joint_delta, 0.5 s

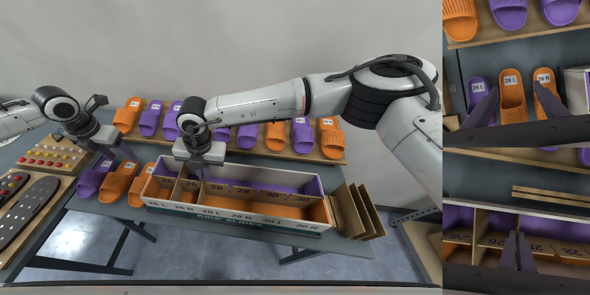R joints 93 2 -106 87 -87 74 -87, 410 55 81, 1 0 -100, -15 -99 0, 5. L joints 72 66 -80 102 77 -77 28, 487 348 88, 17 -3 -98, -15 -99 0, 77. Torso joints 386. Base. Head 0 50. Camera 146 0 550, 64 0 -77, 0 -100 0

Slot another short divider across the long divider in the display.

R525510520514520522500509 L500500500501500500500500 B500500500 E500500
